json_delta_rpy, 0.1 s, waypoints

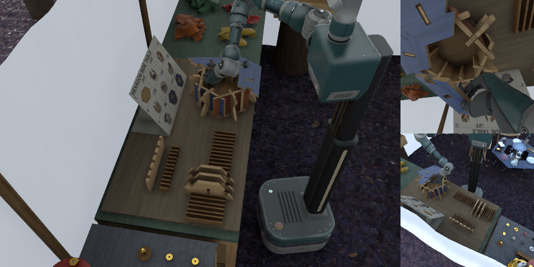R 458 -343 1047, 37 -92 -15, 10 21 -97, 7, tips 15 34 124, 23 57 126, 6 56 125, -10 43 56, -22 42 51. Base. Camera 570 966 2191, -3 -63 -78, -100 9 -4

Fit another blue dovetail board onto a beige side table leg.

{"arm": {"position": {"x": -11.7, "y": -65.2, "z": -6.2}, "rotation": {"roll": -1.5, "pitch": -0.2, "yaw": 0.4}, "grip": 0.00, "thumb": {"thumb_x": 0.4, "thumb_y": 17.0, "thumb_z": -6.0}, "index": {"index_x": -1.2, "index_y": -8.0, "index_z": -2.8}, "middle": {"middle_x": 0.0, "middle_y": -7.0, "middle_z": -3.0}, "ring": {"ring_x": -0.3, "ring_y": -0.6, "ring_z": 0.3}, "little": {"little_x": 0.5, "little_y": -0.4, "little_z": 0.3}}}
